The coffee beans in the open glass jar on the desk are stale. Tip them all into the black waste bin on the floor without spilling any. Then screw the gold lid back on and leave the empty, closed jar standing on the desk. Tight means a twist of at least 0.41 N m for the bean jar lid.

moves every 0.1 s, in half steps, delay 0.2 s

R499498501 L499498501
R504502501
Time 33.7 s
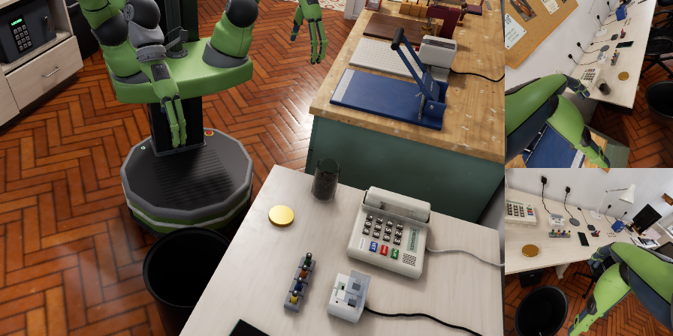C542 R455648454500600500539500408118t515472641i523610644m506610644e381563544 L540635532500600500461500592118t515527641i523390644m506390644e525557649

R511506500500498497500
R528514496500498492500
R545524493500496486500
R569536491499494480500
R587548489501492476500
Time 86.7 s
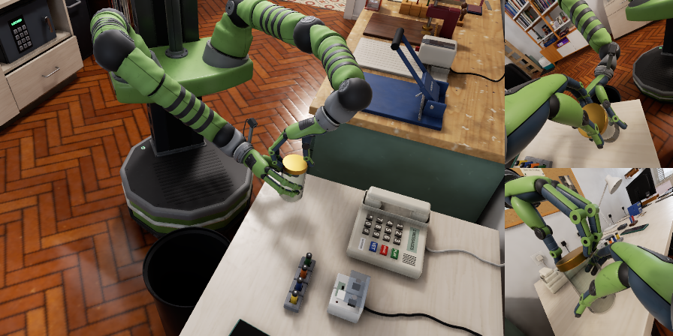C542 R535702466590541488498477403070t514500646i523585644m506586644e415624499 L534683464500600500600500500067t516499645i523418644m506417644e546634553

R499498501 L499498501
L499498501
hold
hold
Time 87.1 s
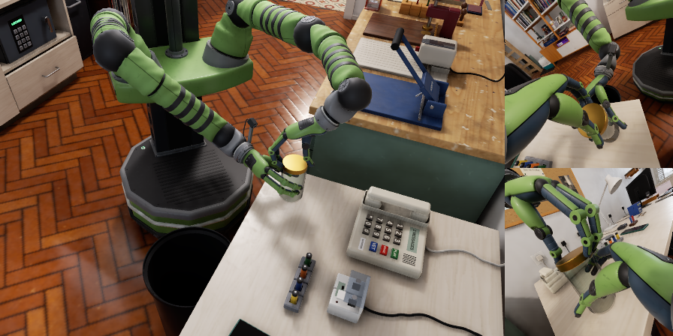C542 R535702466590541488498477403070t514500646i523585644m506586644e415624499 L534683464500600500600500500066t515499645i523418644m506417644e546634553

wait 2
R499498501500500500500t500514502i499487498m500493498 Lt501483503i499513498m500507499
Rt500502501i500498500m500499500 Lt500497501i500502500m500501500
Rt500499502i500501500m500501500 Lt500501500i500499500m500499500
Rt501505502i500501500m500501500 Lt500501500i500498500m500498500
Rt500502500i500502500m500502500 Lt500501500i500498500m500498500
Rt500496498i500502500m500502500 Lt500502500i500498500m500498500
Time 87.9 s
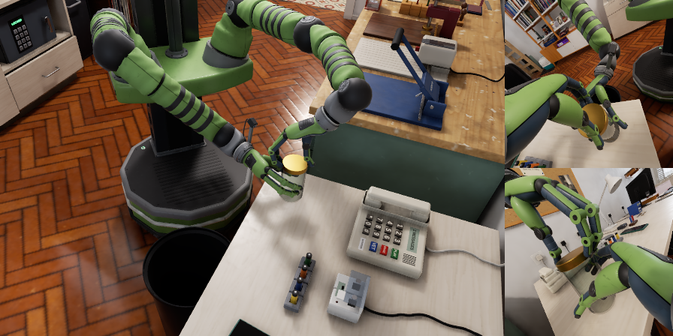C542 R535702466590541488498477403073t514499647i523587644m506587644e415624499 L534683464500600500600500500070t515501645i523417644m506415644e546634553

Rt500488497i500510500m500511500 Lt500507498i500494500m500494500
Rt501477495i500519499m500516500 Lt500512500i500489500m500489500
Rt501482497i500514500
Rt500488498i500506500 Lt500506499m500495500
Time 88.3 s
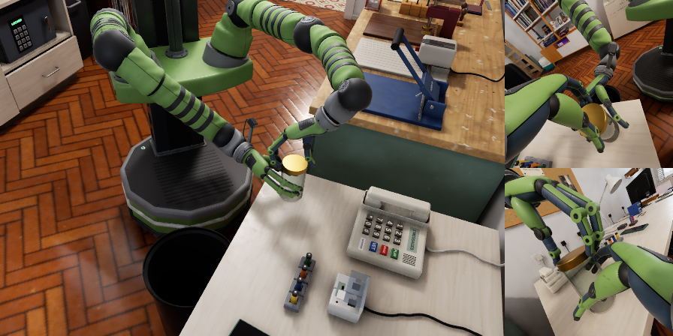C542 R535702466590541488498477403088t514492645i523595644m506595644e415624499 L534683464500600500600500500080t515506644i523411644m506410644e546634553

Rt500496499m500501500
Rt500499500i500499500 Lt500502499
L499494504t501499501
L499486504t501497501
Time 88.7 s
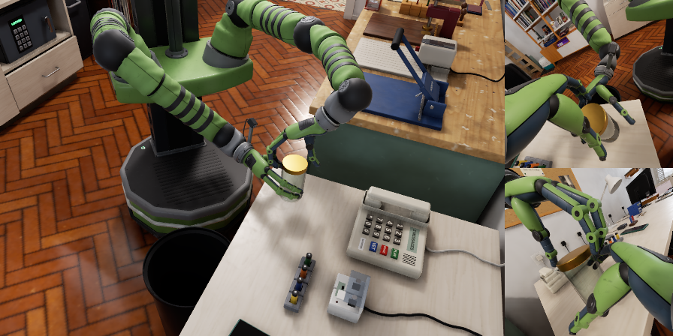C542 R535702466590541488498477403113t515477643i523605644m506605644e415624499 L534683464500600500600500500096t515515643i524404644m506403644e546634553

L499474504499498499500t500501498
R499494501500500497500 L502460504499492499500
R499490501503500494500 L504446507500486500500
R499486501505500489500 L510434510500476500500
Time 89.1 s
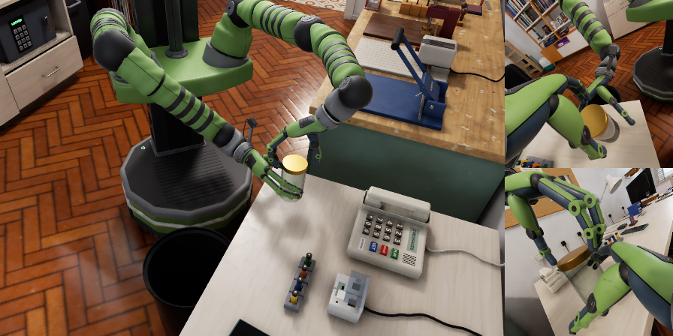C542 R535702466590541488498477403112t515478643i523605644m506605644e415624499 L534681464500600500600500500095t515513644i524404644m506403644e546633553

R499480501507500484500 L513426512500468500500
R499476501508500480500 L516424515500460500500
R497470500511500477500 L517426517499456501500
R497468500512500473500 L523432519499452501500
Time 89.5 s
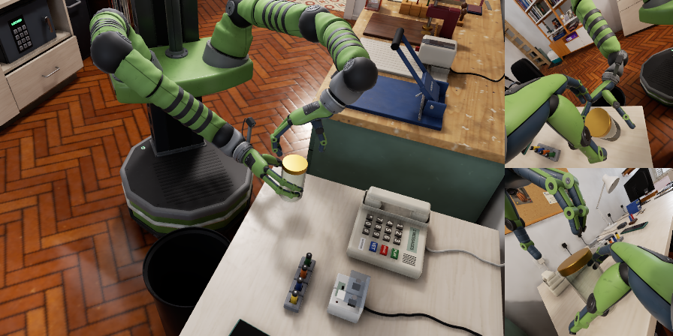C542 R535700466593536489496480402112t515478643i523605644m506605644e414625499 L536671465500600500599500513096t515515643i523404644m506403644e550627557

R497466500513500471500 L526438519499450501500
R497466500513500471500 L530444523500450500500
R497464500513500471500 L535452525500450500500
R497464500513500471500 L538456527500450500500e537456568
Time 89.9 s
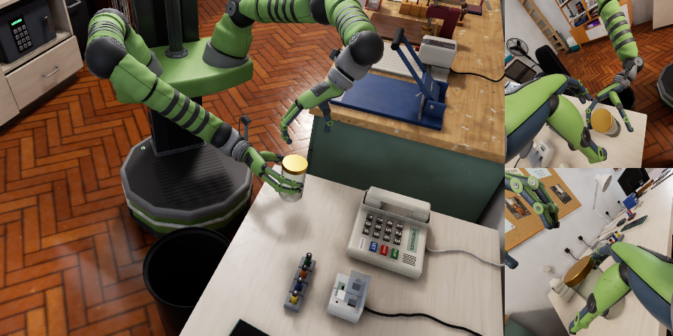C542 R535694466597523491494487401112t515478643i523605644m506605644e410628497 L540660468500600500592500539097t515515643i523404644m506403644e557617567

R497468500512500473500 L539460529499450501500
R497472500509500476500 L539464529499452501500
R497478500508500480500 L538468527499456501500
R499482501505500486500 L532472525500462500500
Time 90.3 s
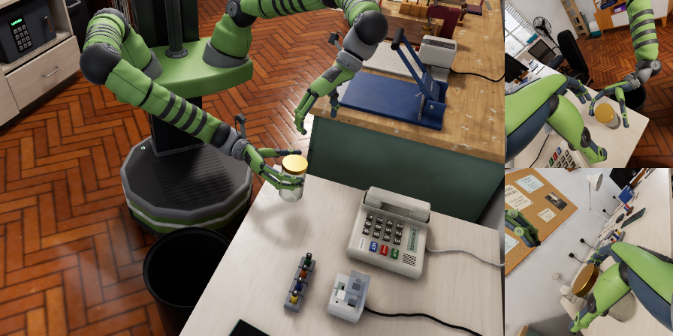C542 R535688466599508492492496400112t515478643i523605644m506605644e406632495 L546653472500600500577500564097t515515643i523404644m506403644e564609578

R497488500504500490500 L526476522500468500500
L517482517500476500500
R499496501 L513488510500484500500
L506492506
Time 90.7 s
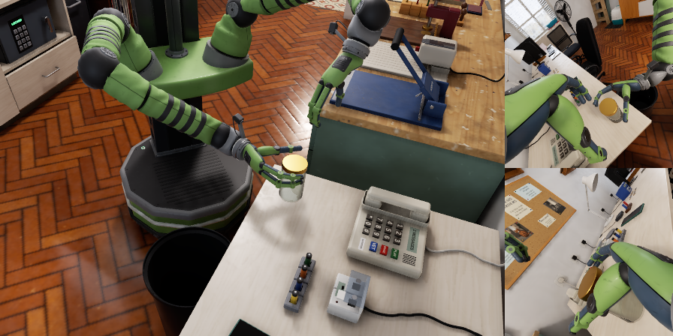C542 R535685465600501492492500400112t515478643i523605644m506605644e405634494 L552649475500600500562500579097t515515643i523404644m506403644e566602587

hold
hold
hold
Rt500501500i500499500m500499500
Rt500504500i500495500m500495500
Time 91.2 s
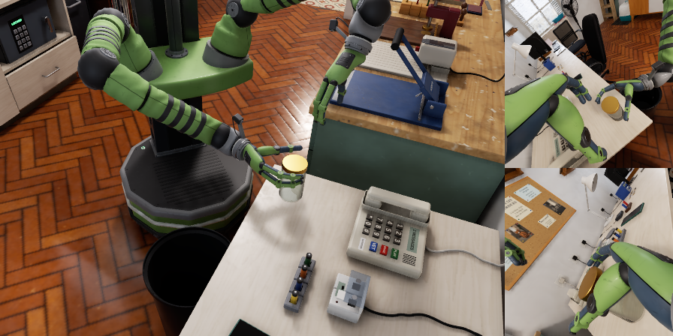C542 R535685466600500492492500400112t515478643i523605644m506604644e405635494 L553648476500600500558500582097t515515643i523404644m506403644e566599590

Rt500504500
Rt500504500i500495500m500495500
Rt500504500i500495500m500495500
Rt500503502i500495500m500495500
Rt500503501i500495500m500495500
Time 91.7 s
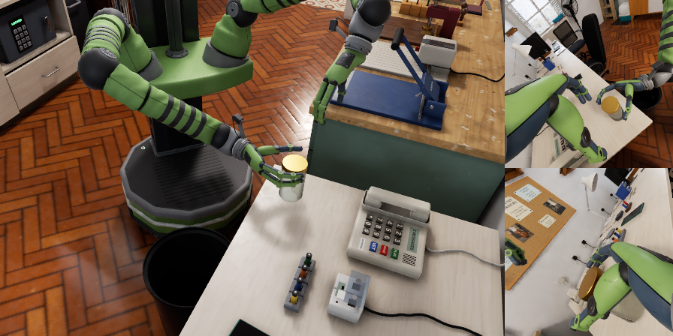C542 R535685466600500492492500400100t515483643i523599644m506599644e405635494 L553648476500600500558500582097t515515643i523404644m506403644e566599590

Ri500495500m500495500
Rt500503499i500495500m500495500
Rt500504499i500495500m500495500
Ri500495500m500495500
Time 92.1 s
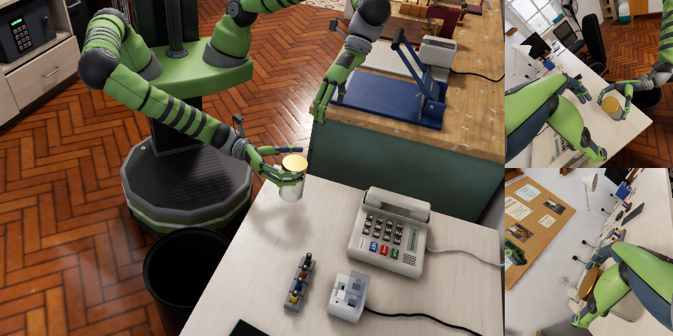C542 R535685466600500492492500400090t516487645i523592644m506592644e405635494 L553648476500600500558500582097t515515643i523404644m506403644e566599590

Rt500506499i500495500m500495500
Ri500495500m500495500
Rt500501501i500499500m500499500
Rt500506502i499496499m500498499
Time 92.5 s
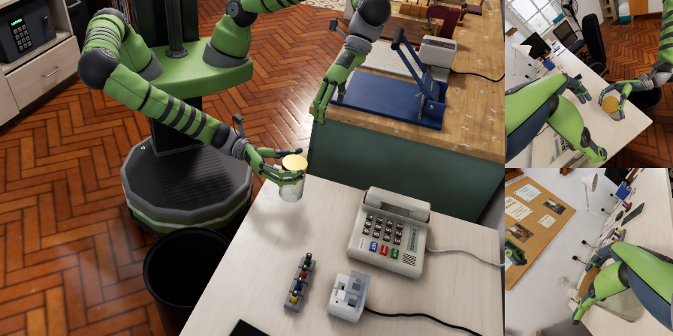C542 R535685465600500492492500400082t515490643i523587644m506587644e405635494 L553648476500600500558500582097t515515643i523404644m506403644e566599590

Rt500512504i499492499m500497499
Rt500513503i499491499m500495499
Ri499490499
Rt500509502m500494499
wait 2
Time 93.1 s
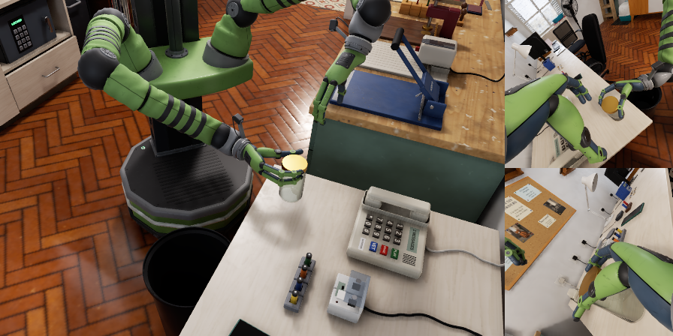C542 R535685466600500492492500400077t515495645i523586644m505586644e405635494 L553648476500600500558500582097t515515643i523404644m506403644e566599590

hold
hold
hold
R496498502
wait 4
R499494501
R499490501
R499484501
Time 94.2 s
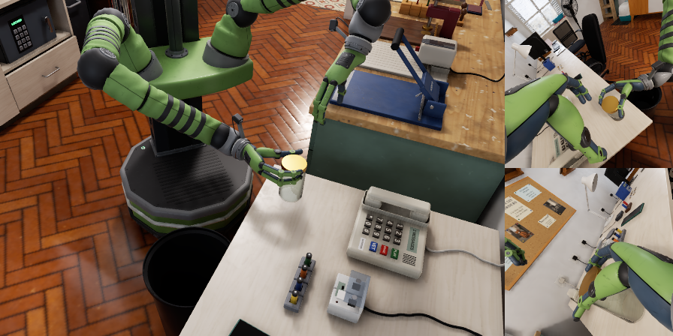C542 R535685466600500492492500400077t515495645i523586644m505586644e405635494 L553648476500600500558500582097t515515643i523404644m506403644e566599590

R499480501
R499476501
R499476501t500507501
R499478501
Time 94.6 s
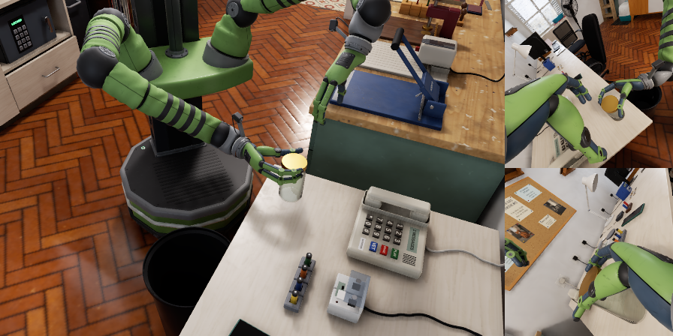C542 R535684466600500492492500400077t515494645i523586644m505586644e404633494 L553648476500600500558500582097t515515643i523404644m506403644e566599590

R499482501
hold
hold
hold
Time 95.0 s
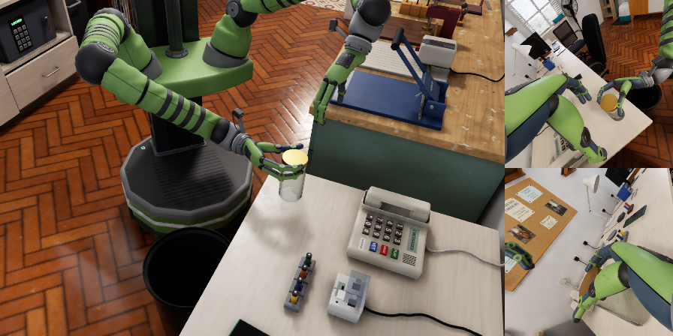C542 R535680466600500492492500400078t515493644i523586644m505586644e404631495 L553648476500600500558500582097t515515643i523404644m506403644e566599590

hold
R497494500497500503500 L499498501499494499500
R497492500493500507500 L499498501499488499500
R499484501486500512500 L500496503500480500500
R499480501478500518500 L500496503500472500500
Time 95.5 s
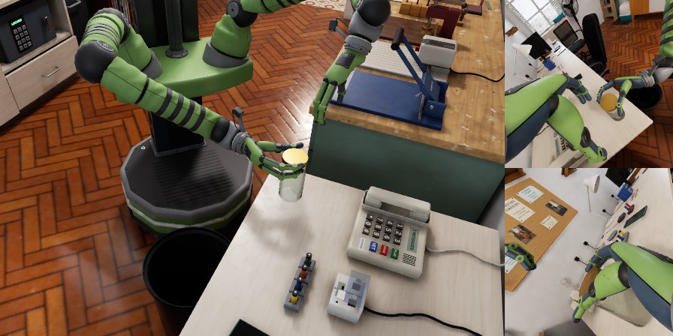C542 R535680465600501492492499400078t515493644i523586644m505586644e404630495 L553648476500600500557500582097t515515643i523404644m506403644e566599590

R499474501472500523500 L502494504500464500500
R499470501467500529500 L502494504500460500500
R499470501464500532500 L504492504500458500500
R499472501463500534500t501509502m501496499 L504492504500458500500
